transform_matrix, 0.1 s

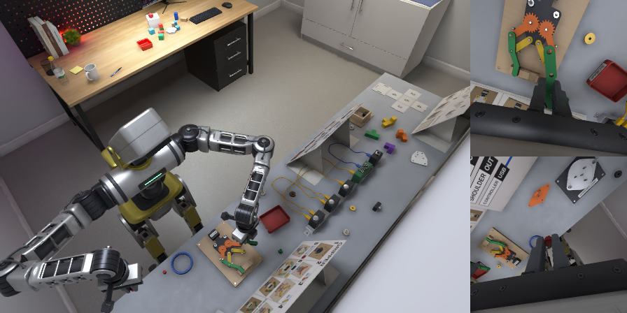R 373 -263 344, 1 -1 -100, -52 -85 0, 12. L 437 155 140, 0 0 -100, -15 99 0, 12. Base. Camera 815 -183 1303, -48 40 -78, 68 73 -5
right matrix: 0.854 -0.521 0.006 0.373 -0.521 -0.854 -0.006 -0.263 0.008 0.002 -1.000 0.344; gripper: 0.012
left matrix: -0.988 -0.153 0.001 0.437 -0.153 0.988 0.001 0.155 -0.002 0.001 -1.000 0.140; gripper: 0.012
base: 0.000 0.000 0.000

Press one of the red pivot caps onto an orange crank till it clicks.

right matrix: 0.854 -0.520 0.002 0.371 -0.520 -0.854 -0.001 -0.259 0.002 0.000 -1.000 0.348; gripper: 0.000
left matrix: -0.974 0.224 0.009 0.445 0.224 0.974 -0.007 0.143 -0.010 -0.004 -1.000 0.116; gripper: 0.000
